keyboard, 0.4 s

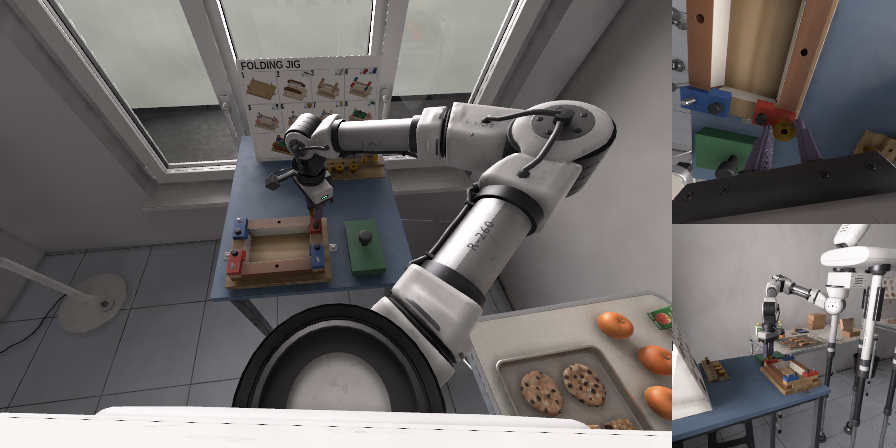R -55 525 414, 0 100 2, -55 -1 83, 29. Base. Head 1 55. Camera 619, 0 82 58, 100 0 0

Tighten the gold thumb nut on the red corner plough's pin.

> k1 e37 x15
